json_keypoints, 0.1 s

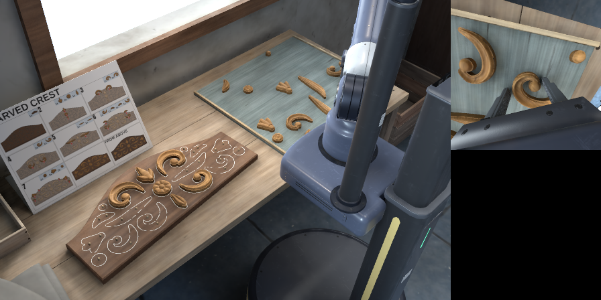R 338 -429 23, 0 0 -100, -87 -50 0, 68. Base. Camera -441 917 1136, 53 -48 -70, -67 -74 0
{"arm": {"points": [337.2, -428.7, 143.4, 376.0, -407.2, 23.5, 299.3, -451.1, 23.3]}, "base": [0.0, 0.0, 0.000]}

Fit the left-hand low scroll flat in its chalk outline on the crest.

{"arm": {"points": [337.6, -429.3, 143.8, 359.0, -417.7, 23.8, 317.1, -441.8, 23.7]}, "base": [0.2, -0.2, 0.000]}
